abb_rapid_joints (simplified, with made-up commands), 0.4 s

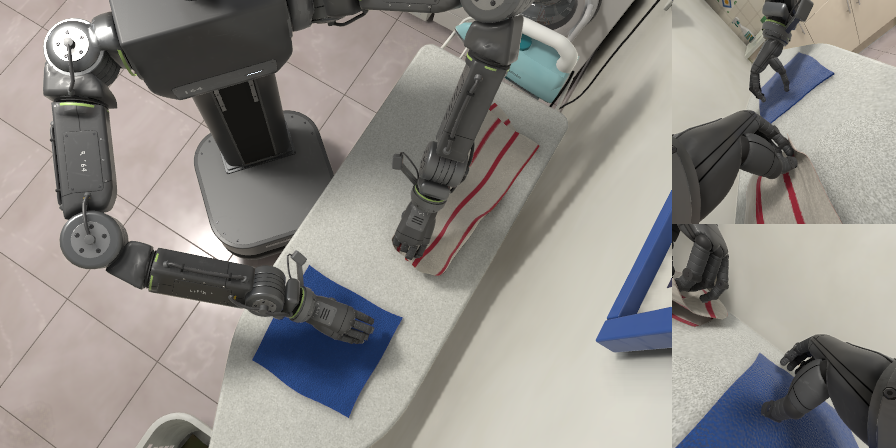R joints 78 18 -100 79 50 -16 44, 598 98 919, 16 39 -91, 64 66 39, 53, tips 13 6 104, 17 72 105, 4 72 105, -11 72 102, -23 74 92. L joints -45 136 10 116 118 -2 -11, 479 240 935, 1 -1 -100, -74 67 -1, 0, tips 14 -32 105, 17 -45 103, 4 -37 97, -11 -65 102, -23 -67 92. Torso joints 734. Camera 693 37 2003, -25 8 -96, 31 95 -1
T_ROB_R: MoveAbsJ [77.8,18.2,-100.3,79.0,49.8,-15.6,44.0], v10, fine, tool0;
T_ROB_R: g_MoveTo 53.3;
T_ROB_R: Set_thumb [12.6,6.1,104.5];
T_ROB_R: Set_index [17.2,71.9,105.5];
T_ROB_R: Set_middle [3.5,72.1,104.8];
T_ROB_R: Set_ring [-10.7,71.9,102.0];
T_ROB_R: Set_little [-22.8,73.8,91.7];
T_ROB_L: MoveAbsJ [-45.0,135.9,9.9,116.3,117.9,-1.7,-11.4], v10, fine, tool0;
T_ROB_L: g_MoveTo 0.0;
T_ROB_L: Set_thumb [13.9,-32.0,104.5];
T_ROB_L: Set_index [17.2,-44.7,102.8];
T_ROB_L: Set_middle [3.8,-37.3,97.5];
T_ROB_L: Set_ring [-10.7,-65.1,102.2];
T_ROB_L: Set_little [-23.3,-67.0,91.6];
Set_torso [734.1];

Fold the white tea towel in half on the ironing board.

T_ROB_R: g_MoveTo 53.0;
T_ROB_R: Set_thumb [12.1,6.3,104.8];
T_ROB_R: Set_index [17.4,71.5,105.5];
T_ROB_R: Set_middle [3.6,71.4,104.8];
T_ROB_R: Set_ring [-10.6,72.1,102.0];
T_ROB_R: Set_little [-22.9,73.0,91.7];
T_ROB_L: MoveAbsJ [-44.2,134.3,11.0,115.9,117.7,-4.0,-11.8], v20, fine, tool0;
T_ROB_L: Set_thumb [15.5,-41.1,101.5];
T_ROB_L: Set_index [17.5,-36.1,98.5];
T_ROB_L: Set_middle [4.5,-37.2,97.4];
T_ROB_L: Set_ring [-10.6,-65.2,101.7];
T_ROB_L: Set_little [-23.2,-67.1,91.6];
